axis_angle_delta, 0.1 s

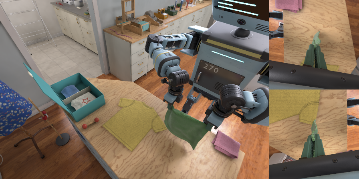R 488 -93 219, -1 0 -100, -100 0 1, 6. L 491 118 256, -1 0 -100, 100 -1 -1, 5. Base. Camera 969 92 818, -51 -50 -70, -70 71 0

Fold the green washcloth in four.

right position: -0.6 0.2 0.4; rotation: -0.36 -0.91 -0.20 0.5; gripper: 0.5
left position: -0.6 0.2 0.3; rotation: -0.34 -0.92 0.20 0.5; gripper: 0.5
base: -3.6 1.6 0.1
